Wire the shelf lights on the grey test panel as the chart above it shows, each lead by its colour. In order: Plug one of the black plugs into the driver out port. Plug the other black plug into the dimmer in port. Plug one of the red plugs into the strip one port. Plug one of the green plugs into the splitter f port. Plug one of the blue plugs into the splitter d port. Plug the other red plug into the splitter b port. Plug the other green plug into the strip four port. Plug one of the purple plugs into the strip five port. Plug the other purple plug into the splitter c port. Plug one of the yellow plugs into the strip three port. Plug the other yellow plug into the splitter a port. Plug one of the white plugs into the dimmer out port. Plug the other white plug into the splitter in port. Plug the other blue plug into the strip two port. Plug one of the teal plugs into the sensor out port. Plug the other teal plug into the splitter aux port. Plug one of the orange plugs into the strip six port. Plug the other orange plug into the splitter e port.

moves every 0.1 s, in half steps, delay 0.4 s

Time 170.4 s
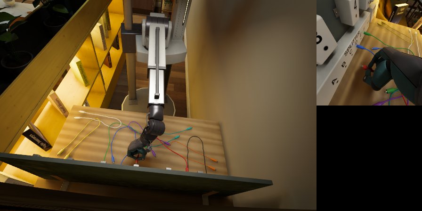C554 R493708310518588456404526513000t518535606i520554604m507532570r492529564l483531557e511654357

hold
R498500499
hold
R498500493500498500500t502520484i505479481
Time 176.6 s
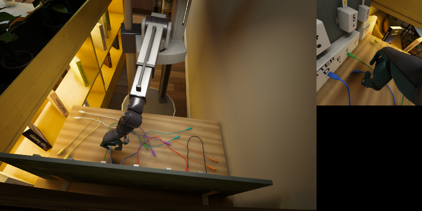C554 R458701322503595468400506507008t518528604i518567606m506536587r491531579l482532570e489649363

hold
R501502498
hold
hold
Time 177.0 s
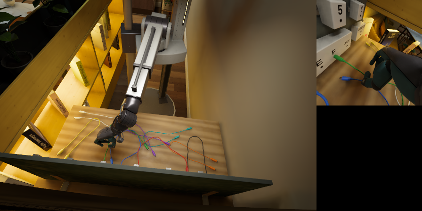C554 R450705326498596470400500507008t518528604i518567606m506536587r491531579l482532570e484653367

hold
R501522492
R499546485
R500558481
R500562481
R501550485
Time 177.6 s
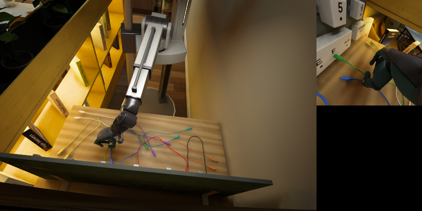C554 R450706326498596471400500507008t518528604i518567606m506536587r491531579l482532570e484654366

R499534489
R500518494
hold
hold
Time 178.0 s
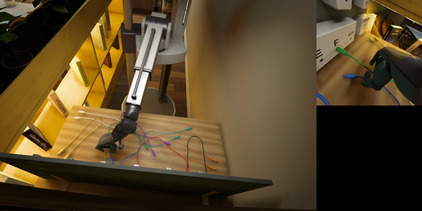C554 R450717322498596471400500507008t518528604i518567606m506536587r491531579l482532570e484664363

hold
Rt500503499i500496499
Rt500505500i501495499
Ri501495499
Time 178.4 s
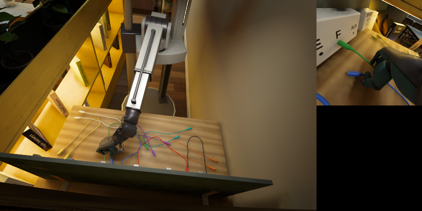C554 R450722321498596470400500507008t518528604i518567606m506536587r491531579l482532570e484668361

Rt500503500i501495499
Ri501495499
Rt500502500i500495499
Rt500502500i500495499
Rt500503500i500496499
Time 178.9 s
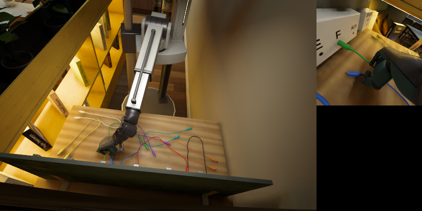C554 R450722321498596471400500507002t518532604i518563605m506536587r491531579l482532570e484668361

Rt500504500i501496499
Rt500504500i501496499
Rt500504500i501496499
Rt500503500i500496499
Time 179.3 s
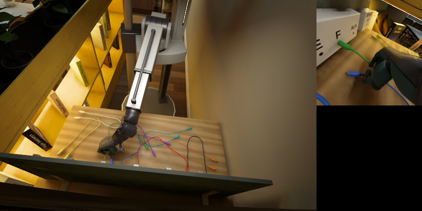C554 R450722321498596471400500507000t518535604i519557604m506536587r491531579l482532570e484668361

R499498502t500503500i500497499
R500494506t500503499
R500486513t500504499
R501478523503502499500
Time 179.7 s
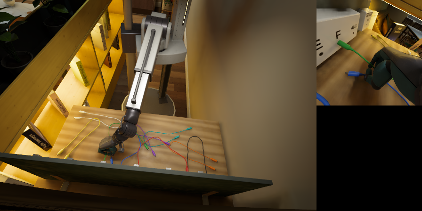C554 R450722321498596471400500507000t517539604i520552603m506536587r491531579l482532570e484668361

R499472535503504499500
R497468546504504499500
R495464551506506500500
R495464553506506500500
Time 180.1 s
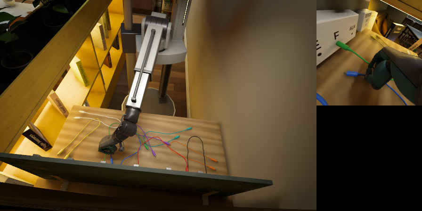C554 R450720323498596470400500507000t517540605i520552603m506536587r491531579l482532570e484667363

R495466553506508500500i500499499
R494466555506508500500t501501498i501497498
R494466555507508498500t501504496i501495496m500499497r500499496l501500498
R495466553507508498500t501507494i502492494m500498496l501499496
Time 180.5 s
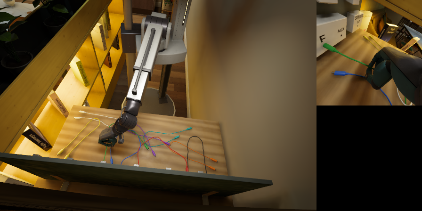C554 R450713332497596474401500510000t517541605i520552603m506536587r491531579l482532570e484660370

R495462551507510498500t501508494m500498496r500499496
R493460551507510498500m500498496r500499496l501499496
R492458548507510498500m500498496r500499496l501500496
R492454542506510500500m500499496r500499496
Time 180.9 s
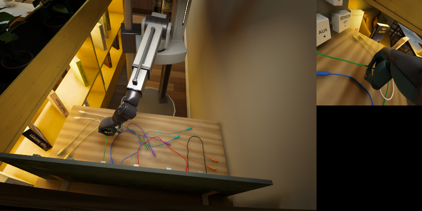C554 R449706345497597478401500516000t518540605i520551602m506536586r491531578l482532570e484653379

R494450536506508500500m500499496r500499496l501500496
R494446532507508498500m500499496r500499496l501500496
R495444526m500499496r500499496
R495442521504504499500m500499496r500499496l500500497
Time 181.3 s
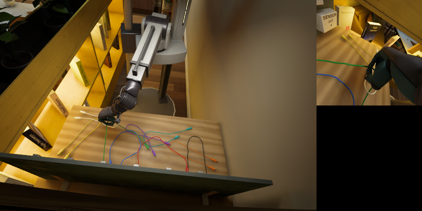C554 R448697356497598483403501523000t518541604i520550601m507534581r491530574l483531564e483644386

R496440520504504499500m500499496r500500496l500500498
R495436515503504499500t500509494m500500496r500500496
R496436513502502501500
R496438511502502501500i501494496m500501498r500500497
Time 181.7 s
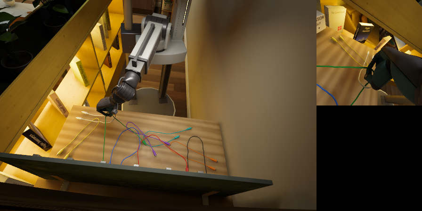C554 R446685364497599487404501528000t518540604i520550601m507532576r492529569l484531559e482635390

R496442513m500500498
R496448513t496512492m500500499
R499462510r500501497
R500482500500500500500
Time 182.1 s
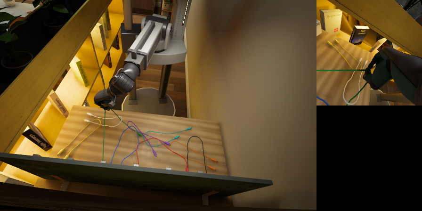C554 R446673366497599490405500531000t521538606i521549601m507532572r492528566l483531557e481624391

R499492496
Rt499505496i500501500m500500499r500500498l501500500
R499500497t498502497i499503501m500500503r500501500l501500503
Rm500501507r500501504l500500507
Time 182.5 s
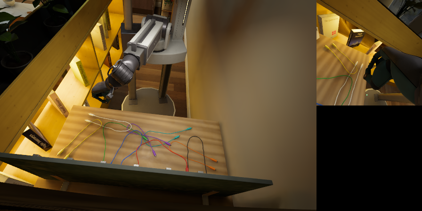C554 R445662369497599490405500532000t520539606i521548600m507532570r492528565l483531556e481616392

Rt499503497i500501500m500501508r499501505
hold
hold
R501500496
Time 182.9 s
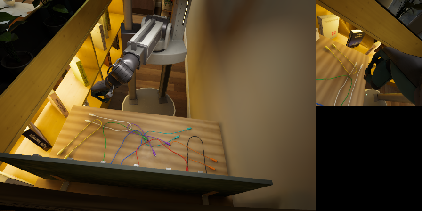C554 R445661369497599491405500532000t519540605i521550601m507532570r492529564l483531556e481615392

Rl501500502
hold
hold
R501506492500498500500t500501499i500501501m500501501r500499500
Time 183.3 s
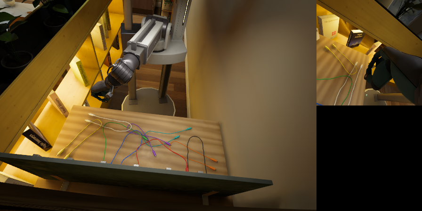C554 R445661368497599490405500532000t518540604i521551601m507533578r492530570l483531562e481615392

R501514485t500496501i499507503m500501504r500500502l500500502
R503526473496496501500t499490501i498514504m500502508r500501503l500501506
R505536461493494502500t499489501i497514504m499503508r500502505
R506548451493490502500t500492501r500501503l500501505
R505556441493490502500t500496500r500501503
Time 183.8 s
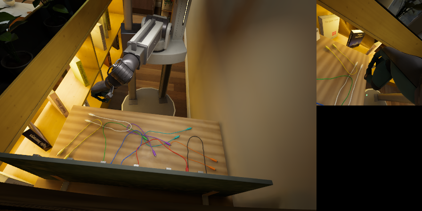C554 R445662368497599490405500531000t518540604i521551601m507533578r492530571l483531563e481615391

R507560437493490502500t500499499r500500502l500501502
R507560437491488501500l500501502
R506560439489488501500
R508560439491490501500
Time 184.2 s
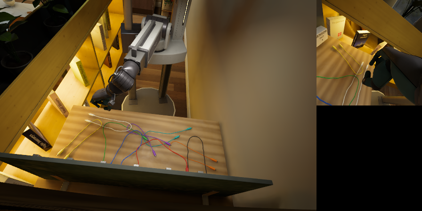C554 R446669360496599487404500527006t517530605i518566605m506536586r492531576l482531568e481622387

R508560439491490501500
R506560439491488501500
R505560441491490501500
R507562443491490501500
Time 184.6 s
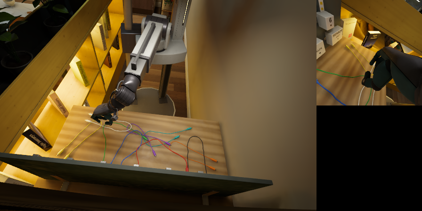C554 R447683346496598480402500519008t517529604i518567605m506537587r492531579l482532570e482633379

R503568453494492500500
R502572463496496501500
R499574470
R499570477498498499500
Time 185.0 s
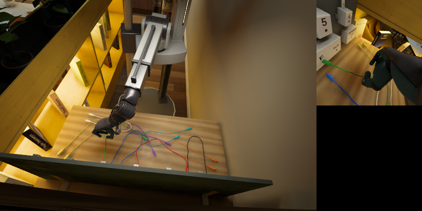C554 R448696333497597474401500511008t517529604i518567605m506537587r492531579l482532570e483645370

R498558482
R498546487
R499530489
R500518494
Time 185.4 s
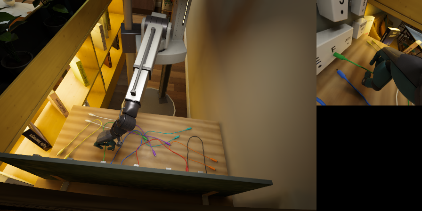C554 R449712324497596471400500508008t517529604i518567605m506537587r492531579l482532570e483659364

R501508498
hold
hold
hold
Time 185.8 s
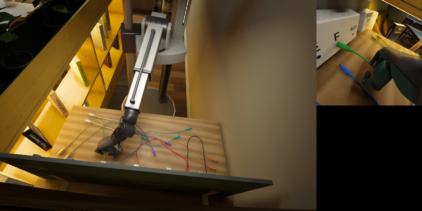C554 R449722321498596471400500507008t517529604i518567605m506537587r492531579l482532570e482669361

hold
Rt500502500i500498500
Rt500505500i501495499
hold
Ri501495499
Rt500502500i500495499
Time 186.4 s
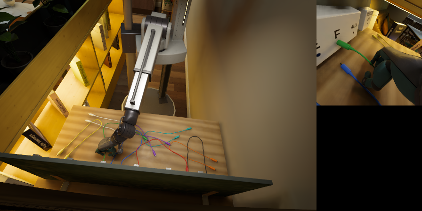C554 R449723320498596471400500507008t517529604i518567605m506537587r492531579l482532570e482669360

Ri500495499
Rt500502500i500495499
Rt500503500i501495499
Rt500504500i501496499
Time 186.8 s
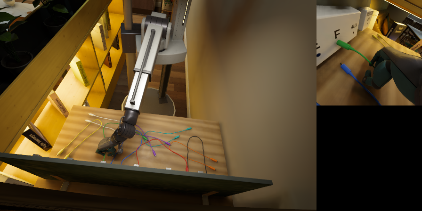C554 R449723320498596471400500507000t517534604i519561604m506537587r492531579l482532570e482669360

Rt500504500i501496499
Rt500504500i500496499
R500498500499500497500i500496499
R500496500500500494500t500503500
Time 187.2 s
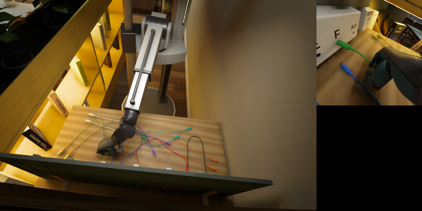C554 R449723320498596471400500507000t517536604i519555603m506537587r492531579l482532570e482669360

R499490504500500487500t500503499
R498486506500500481500t500503499
R497484509500500475500t501504499
R498480512499500472500i501497498
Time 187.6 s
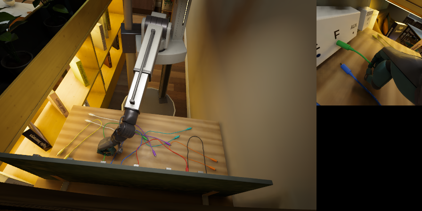C554 R449723321499595470400501507000t517540605i520552603m506537587r492531579l482532570e482669361

R497478514499500470500
R499480516500500468500
R496478518498500468500i500497498
R496478520500500468500i499499499
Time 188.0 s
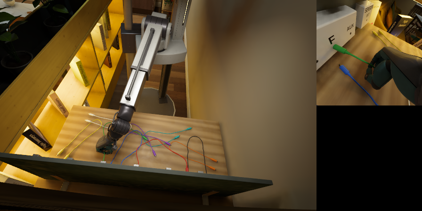C554 R449720322514594470402517507000t517541605i520552603m506537587r492531579l482532570e477664362

R497478522500498468500t500501497i500497497r500500499
R496478524501498466500t501507493i502492493m501499497r500499496l501500498
R497476527500498468500t502514488i503486488m501498496l501499496
R496474530499498470500t503519485i504484486m500498496r500499496l502499496
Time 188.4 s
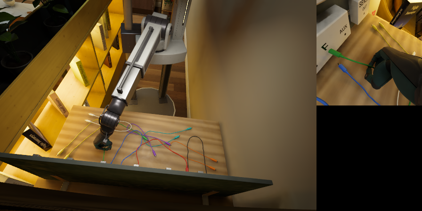C554 R450715326536588469408540507000t517541606i520552603m506537587r492531579l482532570e467656366

R495472534501498471500t503518486m500498496r500499496l502499496
R494470538501498473500m500498496r500499496l502500496
R495470540502498475500m500499496r500499496l501499496
R494468542501498477500m500499496r500499496l501499496
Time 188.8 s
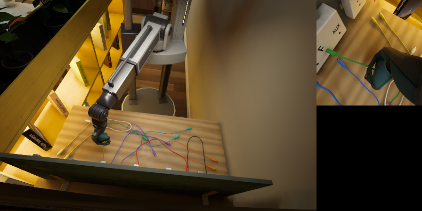C554 R450710330554578469419558506000t517541604i520550601m507536584r492531576l482532568e456651370

R492464542502498482500m500499496r500499496l500499496
R494460542503498486500m500499496r500499496
R495458540501496490500m500499496r500499496
R494454538501496490500m500499496r500499496l500501498
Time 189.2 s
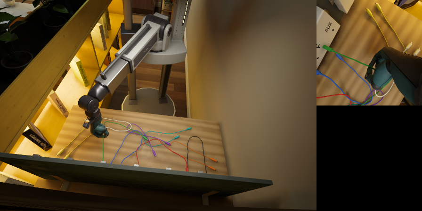C554 R449702340571565471434575505000t517542603i520550601m507533579r492530572l484531562e446647377

R495452534501498492500m500500496r500500496
R497450528500500494500
R498446525501498496500m500501498r500500497
R497446522501498496500r500501497
